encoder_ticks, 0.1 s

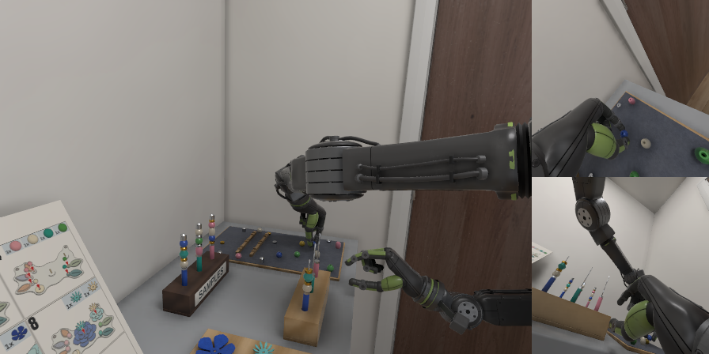R joints 4 3 -53 84 32 30 -18, 415 157 59, 69 68 -26, 31 5 95, 15, tips 15 26 125, 15 68 125, 7 43 74, -10 40 66, -22 39 60. L joints 78 20 -96 47 120 -51 -57, 620 91 38, 0 0 -100, -33 94 0, 3, tips 15 -34 124, 16 -60 126, 7 -44 69, -10 -40 61, -21 -40 55. Torso joints 474. Base. Camera -19 677 404, 82 -54 -21, -54 -84 3
2099,2081,1450,3008,2410,2387,1845,15,15,26,125,15,68,125,7,43,74,-10,40,66,-22,39,60,2940,2276,960,2587,3413,1465,1394,3,15,-34,124,16,-60,126,7,-44,69,-10,-40,61,-21,-40,55,474,0,0,2048

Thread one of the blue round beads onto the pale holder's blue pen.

2099,2081,1450,3008,2410,2387,1845,15,15,26,125,15,68,126,7,43,74,-10,40,66,-21,39,60,2975,2328,941,2663,3437,1443,1379,0,15,-39,123,17,-54,124,7,-44,67,-10,-41,60,-21,-40,54,474,0,0,2048
